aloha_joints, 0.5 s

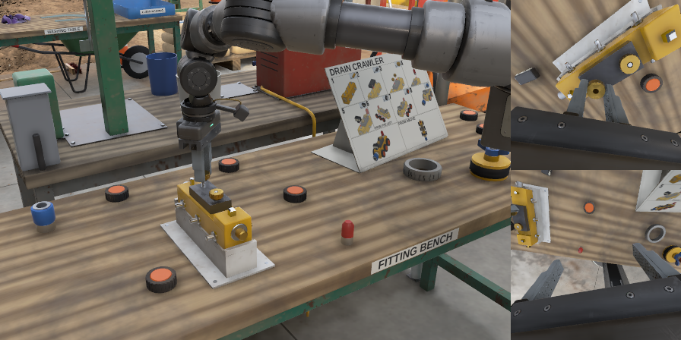R joints 144 -15 -134 79 -34 61 -165, 507 51 1248, 0 0 -100, 0 -100 0, 110. L joints 100 30 -119 70 -70 16 151, 621 338 979, 0 0 -100, -34 94 0, 26. Torso joints 798. Base. Camera -65 1060 1448, 55 -72 -42, -80 -60 -1
[1.750, 0.523, -2.078, 1.229, -1.228, 0.284, 2.634, 0.24, 2.515, -0.266, -2.346, 1.380, -0.589, 1.062, -2.877, 1.00, 0.798, 0.000, 0.000, 0.000]

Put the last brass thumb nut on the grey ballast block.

[1.727, 0.522, -2.077, 1.218, -1.212, 0.273, 2.631, 0.00, 2.514, -0.266, -2.346, 1.380, -0.589, 1.063, -2.877, 1.00, 0.798, 0.000, 0.000, 0.000]
